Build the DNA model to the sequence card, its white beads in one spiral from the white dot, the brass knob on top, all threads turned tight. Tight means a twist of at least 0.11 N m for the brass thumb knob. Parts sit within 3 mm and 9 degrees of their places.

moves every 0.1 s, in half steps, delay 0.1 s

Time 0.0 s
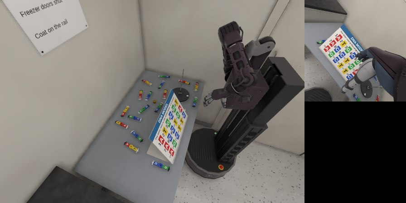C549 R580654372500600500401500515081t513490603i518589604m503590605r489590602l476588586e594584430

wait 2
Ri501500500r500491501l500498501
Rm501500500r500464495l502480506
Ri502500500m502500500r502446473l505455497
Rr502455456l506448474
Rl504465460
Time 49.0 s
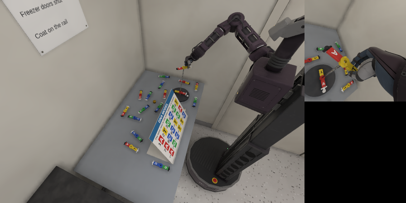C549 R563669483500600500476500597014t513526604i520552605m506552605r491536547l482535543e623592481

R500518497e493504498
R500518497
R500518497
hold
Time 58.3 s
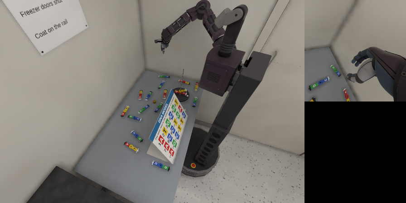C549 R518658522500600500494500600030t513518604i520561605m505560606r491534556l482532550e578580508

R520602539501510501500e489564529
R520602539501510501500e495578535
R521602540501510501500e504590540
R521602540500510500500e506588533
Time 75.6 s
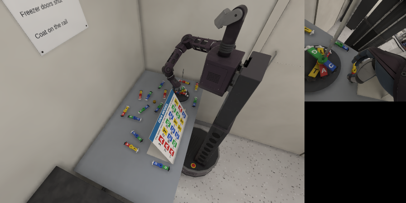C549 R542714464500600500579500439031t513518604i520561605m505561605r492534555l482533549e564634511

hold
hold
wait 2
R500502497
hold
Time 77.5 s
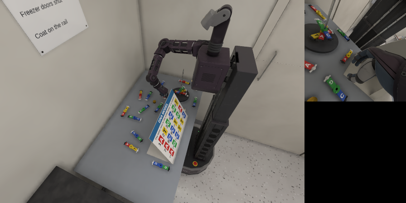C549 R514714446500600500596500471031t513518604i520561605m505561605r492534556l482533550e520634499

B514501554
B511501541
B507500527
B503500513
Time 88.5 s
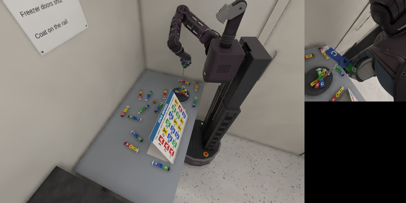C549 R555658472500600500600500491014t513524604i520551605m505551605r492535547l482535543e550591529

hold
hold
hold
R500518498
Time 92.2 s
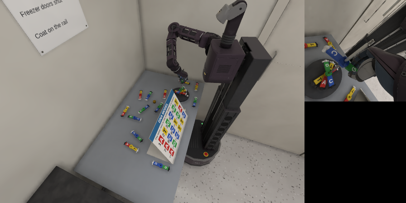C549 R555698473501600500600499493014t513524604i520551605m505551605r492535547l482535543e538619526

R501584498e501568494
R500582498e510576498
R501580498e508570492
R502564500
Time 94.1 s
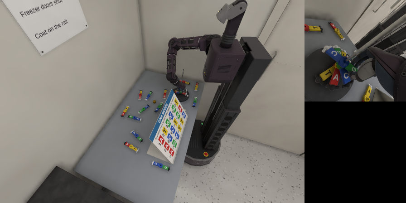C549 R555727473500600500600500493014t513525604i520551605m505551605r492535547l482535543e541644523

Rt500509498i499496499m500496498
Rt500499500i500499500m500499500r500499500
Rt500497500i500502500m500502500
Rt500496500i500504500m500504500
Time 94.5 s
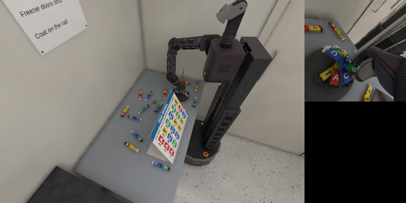C549 R555727473500600500600500493015t513524604i520552605m506552606r492536547l482535543e541644523

Rt500493500i500509500m500510500r500500501l500500501
R501500498m500508500r500498503l501498502
Rt500497500i500505500r500499505l500499503
Rl501498504
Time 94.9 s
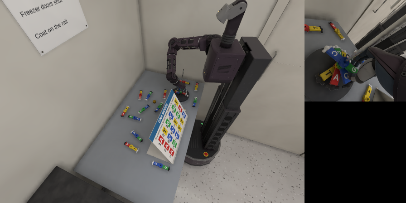C549 R555727473500600500600500493029t513518604i520560606m506560606r492535548l482535544e541644523

R501486498t500501500l500499504
R501464496r500500502
R497442480r500500502l500500502
R495430454
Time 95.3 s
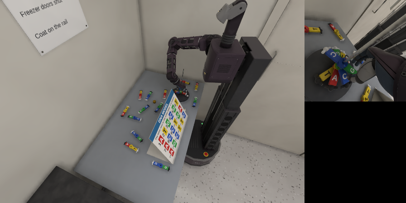C549 R555724473500600500600500493031t513517604i520561605m506561606r492534553l482533548e541643524

R482438451500508500500r500500502l500500501
R457462475500522500500l500500501
R435486511500534500500
R427504540500538498500e522488532
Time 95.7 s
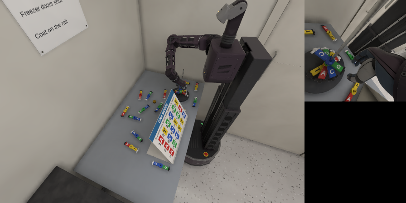C549 R551713466499600500599501487031t513518604i520561605m506561606r492534555l482533549e538637522

R427512556500538500500
R428516560500538500500
R428518562500538500500
R429520564500538502500
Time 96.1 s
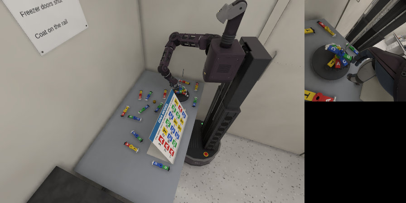C549 R536714476500600500592500462031t513518604i520561605m506561606r492534555l482533550e543636529

R429520566500538502500
R429520566502538501500e507510504
R436518558502536501500e500508498
R445514548500528502500
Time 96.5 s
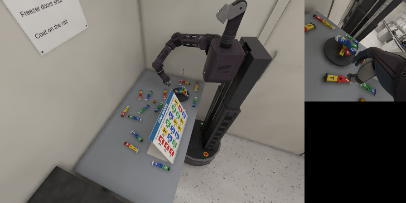C549 R522718489501600500579499439031t513518604i520561605m506561606r492534555l482533550e546639531

R466508531500518502500
R486502511
R496500501
hold
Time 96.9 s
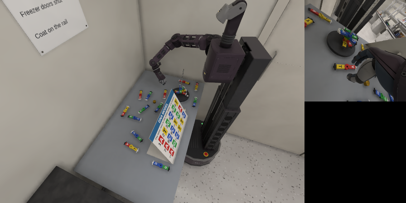C549 R514720496500600500569500428031t513518604i520561605m506561606r492534555l482533550e546640531

R501500498500500500500
hold
hold
B503505500
B508514500
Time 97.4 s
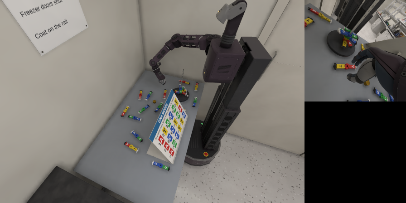C549 R514721496500600500569500428031t513518604i520561605m506561606r492534555l482533550e545640530

B514525500
B520534500
B525542500
B528548500
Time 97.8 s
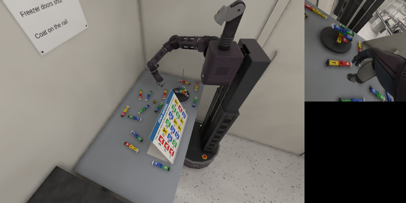C549 R508720488500600500569500428031t513518604i520561605m506561606r492534555l482533550e539640522

B531553500
B533556500
B534557500
B533556500
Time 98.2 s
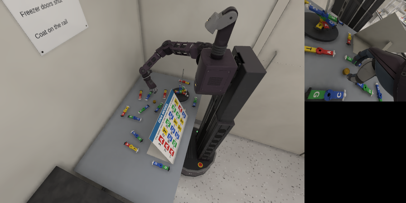C549 R491721467500600500569500428031t513518604i520561605m506561606r492534555l482533550e523640501

B531554500
B528549500
B525543500
B521536500
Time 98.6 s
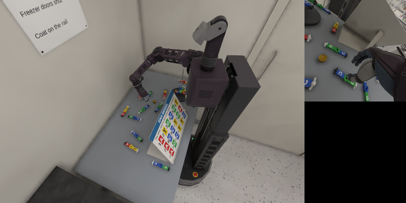C549 R475721446500600500569500428031t513518604i520561605m506561606r492534555l482533550e507640480

B516527500
B510517500
hold
hold
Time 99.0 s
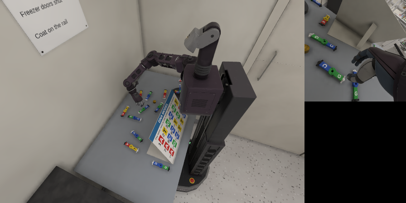C549 R466721434500600500569500428031t513518604i520561605m506561606r492534555l482533550e499640469

hold
hold
hold
hold
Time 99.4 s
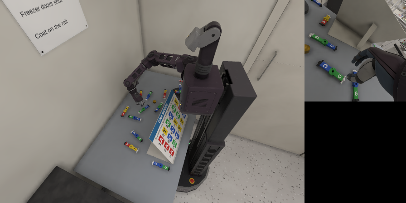C549 R467721435500600500569500428031t513518604i520561605m506561606r492534555l482533550e499640469

R501498498
hold
hold
hold
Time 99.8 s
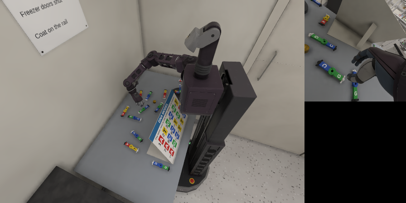C549 R466721435500600500569500428031t513518604i520561605m506561606r492534555l482533550e498640469

R501522498
R500546498
R500560498
R499558496
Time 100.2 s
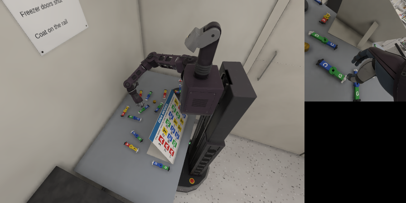C549 R466725435500600500569500428031t513518604i520561605m506561606r492534555l482533550e498643467

R501536496
R501514498
hold
hold
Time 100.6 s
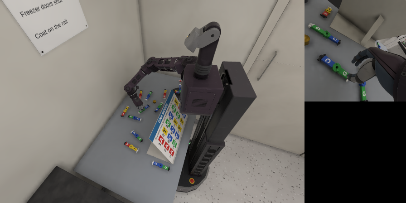C549 R466733434500600500569500428031t513518604i520561605m506561606r492534555l482533550e497649464

hold
R500522500
R500544502500502500500
R500552500
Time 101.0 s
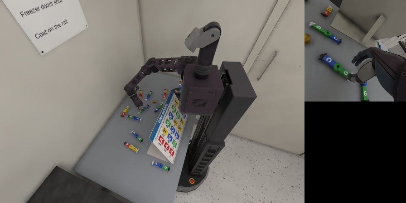C549 R466736435500600500569500428031t513518604i520561605m506561606r492534555l482533550e497650463

R500544498
R501534498e494522475
R501524498
R502512500
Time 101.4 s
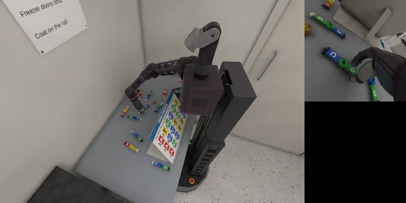C549 R466744435500600499569499427031t513518604i520561605m506561606r492534555l482533550e496657457

hold
hold
hold
Rt500504500i500494500m500494500
hold
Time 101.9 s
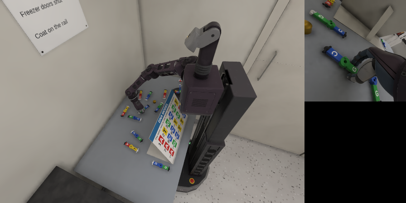C549 R466745435500600500569500427031t513518604i520561605m506561606r492534555l482533550e496658456

Rt500504500i500494500m500494500
Rt500504500i500494499m500494499
Rt500504500i500494500m500494500
Ri500495500m500494500
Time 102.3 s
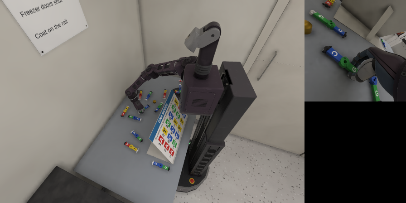C549 R466745435500600500569500427018t513523604i520553605m506553605r492534555l482533550e496658456

Rt499500500i499500500m500499500
Rt500508498i499498499m499497498
Rt501516495i498495497m499495496r500500498l501500498
Rt502520493i499491497m499492496
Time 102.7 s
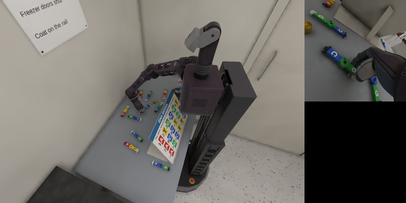C549 R466745435500600500569500427016t513523604i520552605m505551605r492534555l482533550e496658456

Rr500500497
R501498498t502518494i499490497m500491496l501500498
R501492498r500500498
R500474498m500490496r500500498l500500498
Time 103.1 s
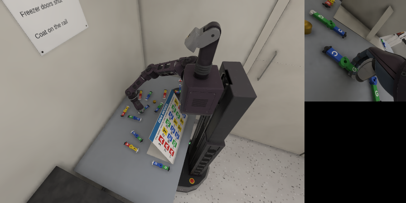C549 R466745435500600500569500427014t513525604i520551605m505551605r492534552l483533547e496658456

R500450498r500500498l500500498
R492418494502506500500
R485398489502512500500m499491496r500500498l500500498e505430546
R474386484500520500500e501426539
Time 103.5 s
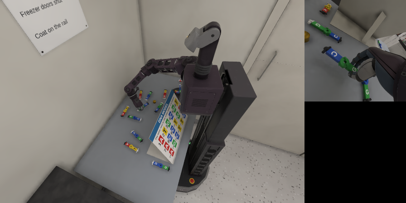C549 R465734434500600501567501426014t513525604i520551605m506551605r492533550l483533545e497651462

R467388481498524500500e501432531
R462390478498528500500r500501498l500501499e499440523
R460392477500528498500
R458392477500530498500
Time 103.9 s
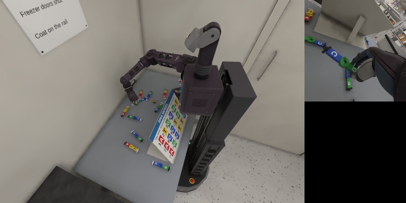C549 R458711431499600500553501415014t513525604i520551605m505551605r492534548l482533544e497637468

R457392475500530500500
R457392475500532500500r499501499l500501499e499446504
R458394477500532500500e494446499
R457394475500530500500e495446495
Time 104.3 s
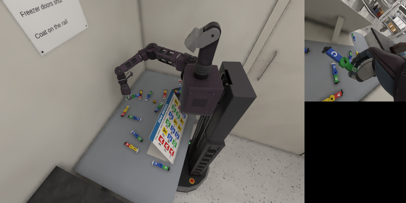C549 R449690427500600501534501406014t513525604i520551605m505551605r492535547l482534543e497627470

R457394475500530500500e492452492
R457392475500530500500e491450488
R460398477500530500500e492448485
R466412479500526500500
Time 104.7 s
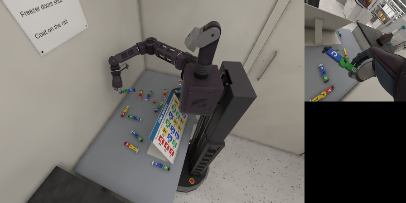C549 R440669422500600501514501401014t513525604i520551605m505551605r491535547l482535542e495616468

R474430484500520500500
R485462489
hold
R501498498
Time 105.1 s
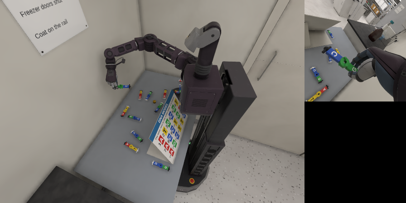C549 R435657420500600501502501400014t513525604i520551605m505551605r491535547l482535542e493609465

hold
hold
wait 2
B499500495
B498501487
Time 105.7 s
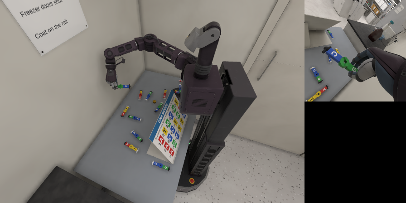C549 R435657420500600501502501400014t513525604i520551605m505551605r491535547l482535542e493609465

B497502477
B495502468
B494503459
B493504451
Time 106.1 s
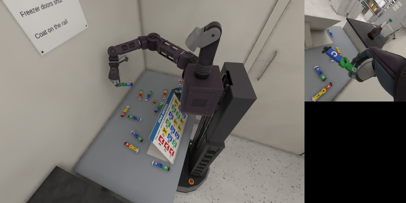C549 R439657427500600501496501400014t513525604i520551605m505551605r491535547l482535542e501609469

B492504443
B491504436
B490505430
B489506427
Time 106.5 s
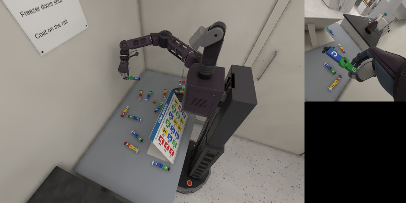C549 R453657445500600501479501402014t513525604i520551605m505551605r491535547l482535542e520609476

B489506422
B489506420
B488507417
B488507417
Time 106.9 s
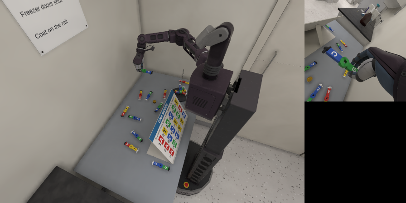C549 R477657464500600500458500409014t513525604i520551605m505551605r491535547l482535542e549609480

B488506420
B489506421
B489506425
B490505429
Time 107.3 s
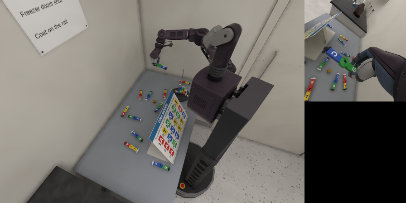C549 R506657479500600500437500422014t513525604i520551605m505551605r491535547l482535542e580609476

B491505434
B491505439
B492504446
B493503454
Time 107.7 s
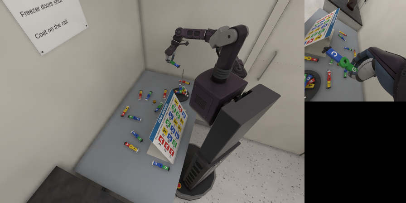C549 R532657486500600500423500437014t513525604i520551605m505551605r491535547l482535542e604609468

B495503462
B496502471
B497501482
B499500491
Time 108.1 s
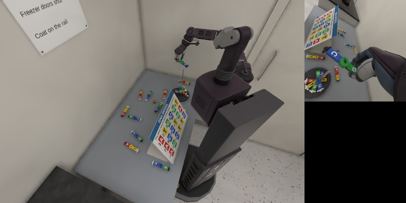C549 R548657487500600500416500446014t513525604i520551605m505551605r491535547l482535542e617609461

hold
hold
hold
hold
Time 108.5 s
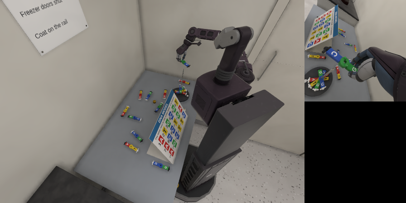C549 R550657488500600500415500448014t513525604i520551605m505551605r491535547l482535542e619609461

hold
hold
hold
R501518496
